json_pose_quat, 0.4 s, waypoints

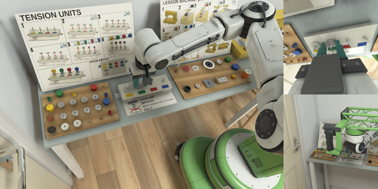R 508 -399 48, 0 0 -100, -100 -5 0, 34. Base. Camera 722 42 704, -26 -49 -83, -95 30 12
{"arm": {"position": [0.508, -0.399, 0.048], "rotation": [0.001, -0.723, 0.691, 0.001], "gripper": 0.034}, "base": [0.000, 0.000, 0.000]}

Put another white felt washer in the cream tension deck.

{"arm": {"position": [0.545, -0.385, 0.085], "rotation": [0.002, -0.723, 0.691, 0.002]}}
